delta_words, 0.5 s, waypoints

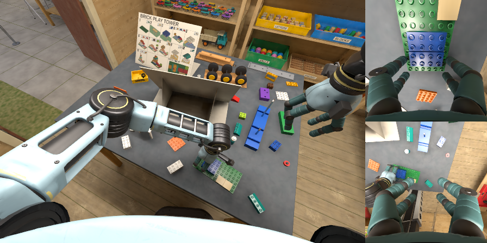R 310 334 217, 0 100 -1, 95 -1 -32, 44, tips 19 -30 131, 19 30 131, -19 30 131, -19 -30 131. L 94 630 230, -7 100 6, -58 1 -81, 73, tips 19 45 131, 19 -44 131, -19 -44 131, -19 43 131. Base. Head 4 56. Camera 1466, 0 83 56, 100 0 0

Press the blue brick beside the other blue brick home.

R right 0 close 1t500500500i500500500m500500500r500500500 L right 1 up 19 away 1 close 19t500488500i500512500m500512500r500488500 B500500500
